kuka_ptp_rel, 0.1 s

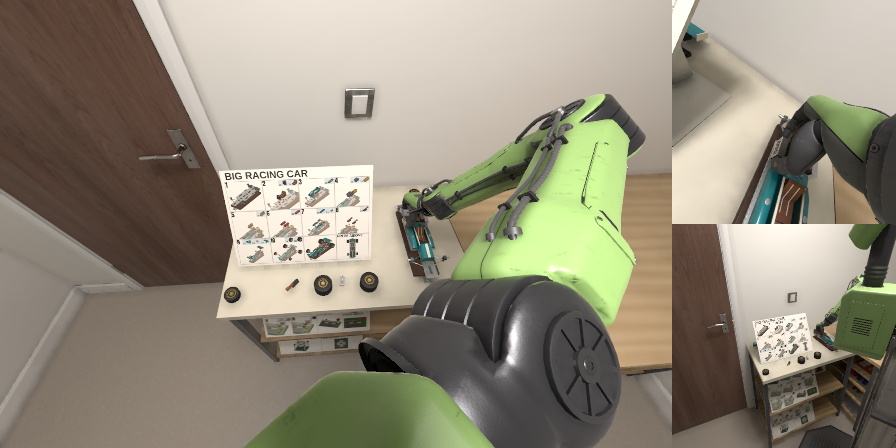R joints -61 101 95 -25 129, 378 -553 65, 2 -1 -100, 83 -55 2, 23, tips 15 20 124, 15 73 125, 6 43 72, -10 41 62. Torso joints 758. Base. Head -38 52. Camera 110 -46 706, 48 -38 -79, -61 -79 0

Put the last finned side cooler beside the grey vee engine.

GRIP(26.6)
SET_ring({ring_x -0.2, ring_y -0.3, ring_z 0.9})
